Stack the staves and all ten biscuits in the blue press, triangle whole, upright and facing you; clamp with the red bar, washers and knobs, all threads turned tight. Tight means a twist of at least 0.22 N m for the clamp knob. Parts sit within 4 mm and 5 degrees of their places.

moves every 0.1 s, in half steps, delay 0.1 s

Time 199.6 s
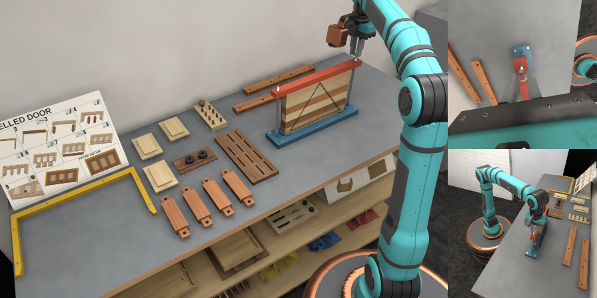C541 R611663559500600500551500414019

R497496497
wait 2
R507504502
R512510505
R514514507
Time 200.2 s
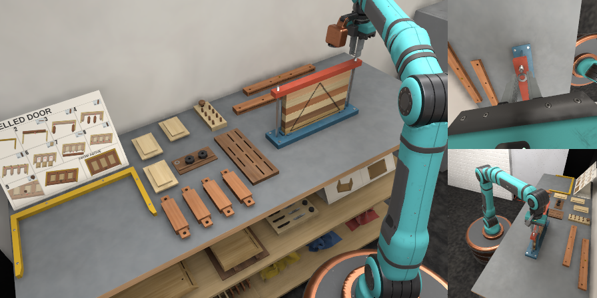C541 R611663559500600500551500414019

R508512504
R503510500
R500508497
R499508498
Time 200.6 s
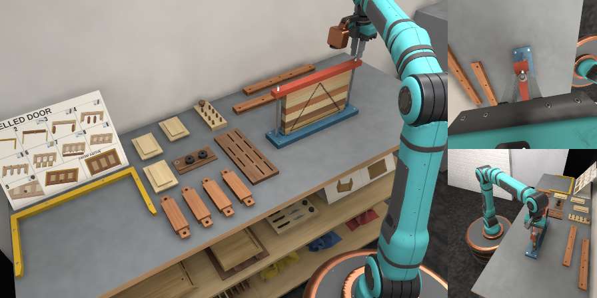C541 R613666560500600500551500414019

R499510498
hold
hold
hold
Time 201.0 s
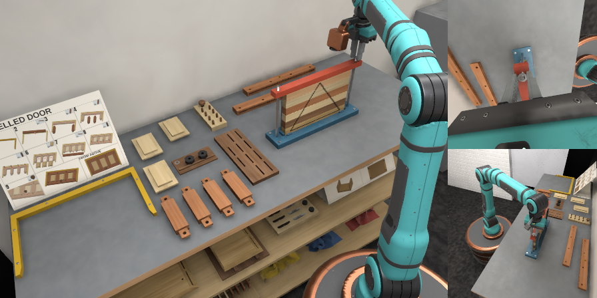C541 R613667560500600500551500414019

hold
R499504496500500500490
R499510496
R499510496
R497506497500500500511
